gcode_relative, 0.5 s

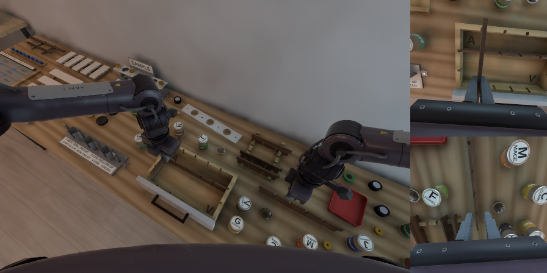R 337 -278 131, 1 1 -100, -86 51 0, 22. L 458 137 152, -1 0 -100, -50 -87 0, 5. Base. Head 0 55. Camera 128 -2 748, 57 0 -82, 0 -100 0

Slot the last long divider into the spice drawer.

T1 G91 G1 X-17.9 Y-51.8 Z-24.3
T2 G91 G1 X-0.6 Y-0.9 Z0.6 A0.1 B0.0 C0.0 S0.0
